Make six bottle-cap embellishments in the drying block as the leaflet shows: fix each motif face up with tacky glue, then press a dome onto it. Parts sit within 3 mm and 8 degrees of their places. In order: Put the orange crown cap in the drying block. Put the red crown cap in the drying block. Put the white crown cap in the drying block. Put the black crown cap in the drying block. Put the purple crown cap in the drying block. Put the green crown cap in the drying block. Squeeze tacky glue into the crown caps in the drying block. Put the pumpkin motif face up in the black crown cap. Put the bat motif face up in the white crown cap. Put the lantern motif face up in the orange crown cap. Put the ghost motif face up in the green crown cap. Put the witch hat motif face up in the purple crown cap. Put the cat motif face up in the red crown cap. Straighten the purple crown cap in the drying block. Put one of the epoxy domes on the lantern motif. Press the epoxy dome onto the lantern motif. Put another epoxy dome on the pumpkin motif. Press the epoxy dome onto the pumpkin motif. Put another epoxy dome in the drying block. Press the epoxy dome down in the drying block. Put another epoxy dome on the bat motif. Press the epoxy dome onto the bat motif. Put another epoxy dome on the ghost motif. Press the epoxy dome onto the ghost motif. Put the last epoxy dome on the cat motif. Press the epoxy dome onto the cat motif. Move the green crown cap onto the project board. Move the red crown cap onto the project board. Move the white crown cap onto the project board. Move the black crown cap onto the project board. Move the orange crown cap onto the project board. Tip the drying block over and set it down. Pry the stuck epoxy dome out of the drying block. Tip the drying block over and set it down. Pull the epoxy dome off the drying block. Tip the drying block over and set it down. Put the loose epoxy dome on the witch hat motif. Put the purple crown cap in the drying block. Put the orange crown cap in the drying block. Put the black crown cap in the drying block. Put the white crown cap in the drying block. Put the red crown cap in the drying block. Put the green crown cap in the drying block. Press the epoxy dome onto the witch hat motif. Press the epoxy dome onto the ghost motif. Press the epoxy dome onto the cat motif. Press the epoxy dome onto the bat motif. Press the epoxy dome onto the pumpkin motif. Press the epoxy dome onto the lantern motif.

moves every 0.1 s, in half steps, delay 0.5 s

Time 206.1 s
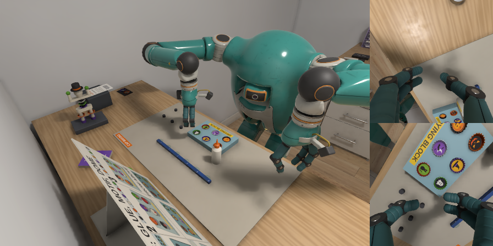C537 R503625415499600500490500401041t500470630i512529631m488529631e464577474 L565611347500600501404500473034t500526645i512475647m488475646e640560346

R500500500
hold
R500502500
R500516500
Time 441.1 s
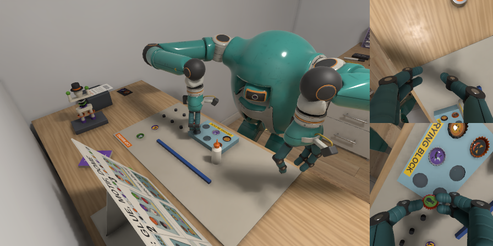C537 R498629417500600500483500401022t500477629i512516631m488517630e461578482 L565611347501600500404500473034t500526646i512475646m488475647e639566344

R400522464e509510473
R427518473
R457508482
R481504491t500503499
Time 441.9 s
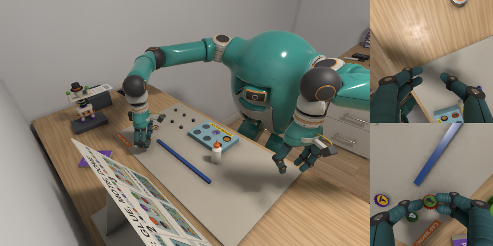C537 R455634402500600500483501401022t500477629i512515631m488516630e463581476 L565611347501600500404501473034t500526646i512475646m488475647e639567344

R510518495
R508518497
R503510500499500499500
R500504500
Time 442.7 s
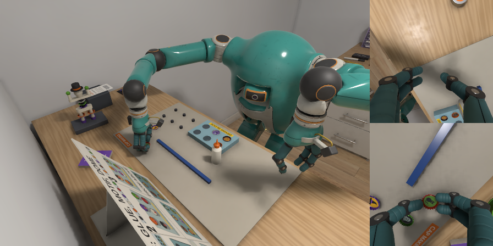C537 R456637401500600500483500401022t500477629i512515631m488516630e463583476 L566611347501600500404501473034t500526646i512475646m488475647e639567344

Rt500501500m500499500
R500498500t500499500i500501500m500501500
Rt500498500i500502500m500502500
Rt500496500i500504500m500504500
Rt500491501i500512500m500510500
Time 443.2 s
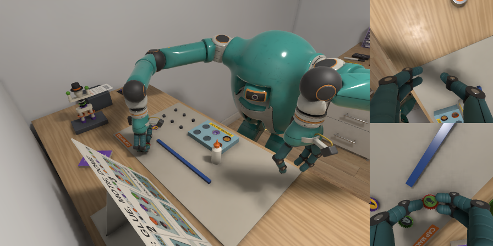C537 R456637401500600499483499401022t500477629i512515630m488516630e463583476 L566611347501600500404501473034t500526646i512475646m488475647e639567344

Rt500494500i500512500m500511500
hold
Rt500500499
hold
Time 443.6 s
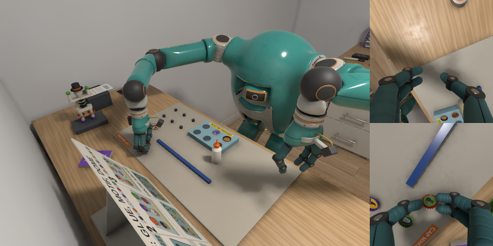C537 R456637401500600499483500401025t500475630i512517630m488518630e463583476 L566611347501600500404501473034t500526646i512475646m488475647e639567344

hold
hold
R500496500
R500482500
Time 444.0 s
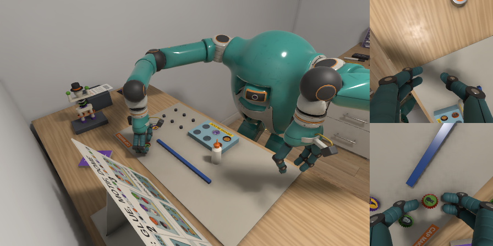C537 R456637401500600499483499401042t500470629i512529630m488529631e463583476 L565611347501600500404501473034t500526646i512475646m488475647e639567344

R503466500500498500500
R516460504500488500500
R533462506500474500500
R564478511500452500500
R590492515500434500500e497492506
R604498518500424500500e499494504
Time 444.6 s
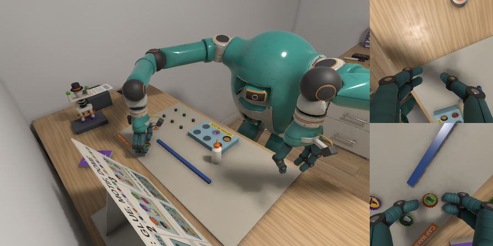C537 R456635401500600499483499401042t500470629i512529630m488529630e463581476 L565611347501600500404501473034t500526646i512475646m488475647e639567344

R608498519500418500500e501500496
R611500519501418499500e505506486
R611498519501418499500e509502478
R611498519500418497500e513500471
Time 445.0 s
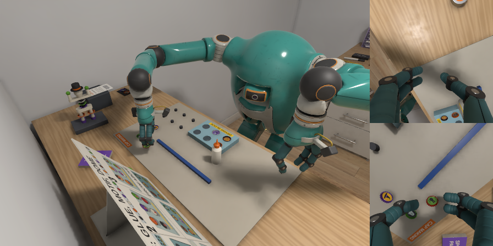C537 R466628403500600499511499401042t500470629i512529630m488529630e462578478 L565611347501600500404501473034t500526646i512475646m488475647e639566344

R611500519500418497500e516502466
R607500518500420500500
R597500517500428500500
R573500513501446499500
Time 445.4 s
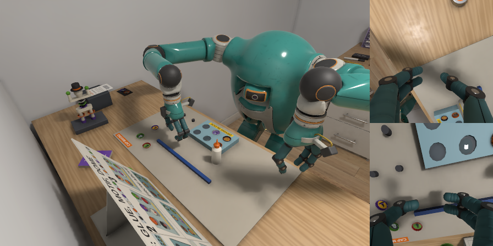C537 R490628407499600500566500425042t500470629i512529630m488529630e463578476 L565611347501600500404501473034t500526646i512475646m488475647e639566344

R544500508501466499500
R521500504500484497500
hold
R500500500500500500500
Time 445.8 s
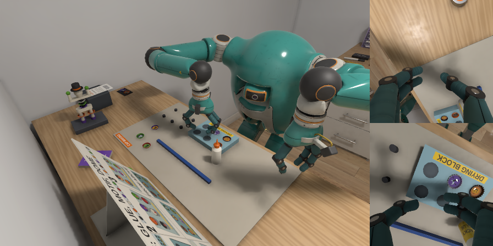C537 R514628411499600499597501477042t500470629i512529630m488529630e467579467 L565611347501600500404501473034t500526646i512475646m488475647e639567344

hold
R500502500
R500516500
R500530500
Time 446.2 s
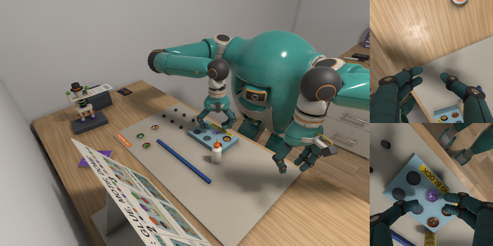C537 R523628412500600500600500500042t500470629i512529630m488529630e469580464 L565611347501600500404501473034t500526646i512475646m488475647e639567344

R499528499
R500518500
R500508500
hold
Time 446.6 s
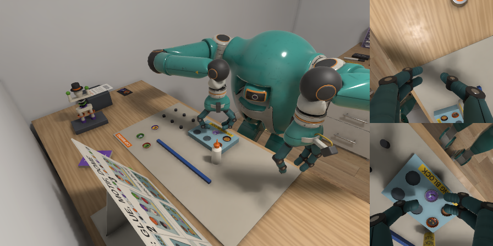C537 R523630412500600500600500499042t500470629i512529630m488529630e469580464 L566611347501600500404501473034t500526646i512475646m488475647e639567344

hold
Rt500511500i500492500m500492500
Rt500514500i500488500m500488500
Rt500513500i500488500m500488500
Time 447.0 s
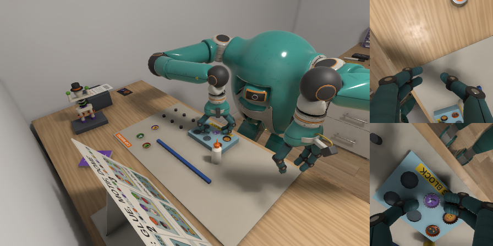C537 R523634412500600500600500499042t500470629i512529630m488529630e469583464 L566611347501600500404501473034t500526646i512475646m488475647e639567344

Rt500505500i500497500m500496500
R500502500t500496499i500500499m500501499
Rt500498498i500499499m500501499
Ri500499499
Rt500502499i500497499m500497499
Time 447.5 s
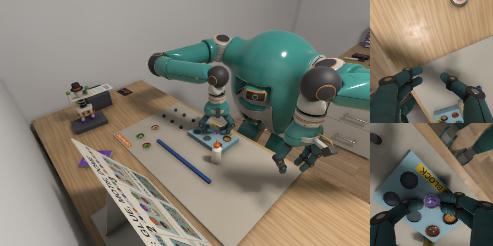C537 R523634412500600500600500499023t500480630i512521631m488520631e469583464 L565611347501600500404501473034t500526646i512475646m488475647e639567344

Ri500497499
hold
Rm500498500
Ri500498500
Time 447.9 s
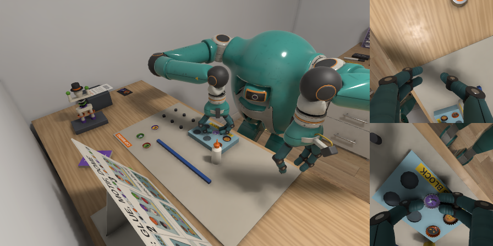C537 R523634412500600500600500499025t500478629i512520630m488520630e469583464 L566611347501600500404501473034t500526646i512475646m488475647e639567344

hold
Rt500502500
hold
hold
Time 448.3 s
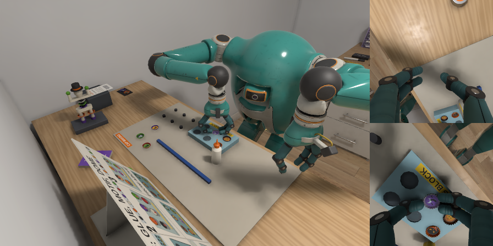C537 R523634412500600500600500499023t500479628i512519630m488519630e469583464 L566611347501600500404501473034t500526646i512475646m488475647e639567344

Rt500503499i500497499m500497499
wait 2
R500498500
R500492500
R500486500
R500484500
R500484500
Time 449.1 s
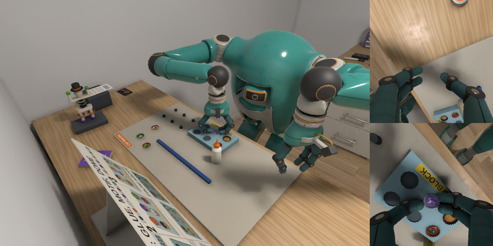C537 R523634412500600500600500499023t500479629i512519630m488519630e469583464 L566611347501600500404501473034t500526646i512475646m488475647e639567344

R497484500
R482484502
R462486505
R431492509
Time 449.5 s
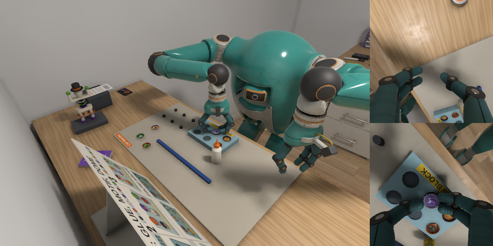C537 R523631412500600500600500499023t500479629i512519630m488519630e469581464 L566611347501600500404501473034t500526646i512475646m488475647e639567344

R401498512e465492569
R384506515e466496578
R380512517
R383522517
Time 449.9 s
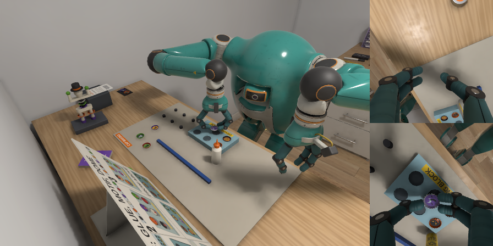C537 R520628413500600500600500499023t500479629i512519630m488519630e468580465 L566611347501600500404501473034t500526646i512475646m488475647e639567344

R391528513
R420524510
R449516507
R477508504
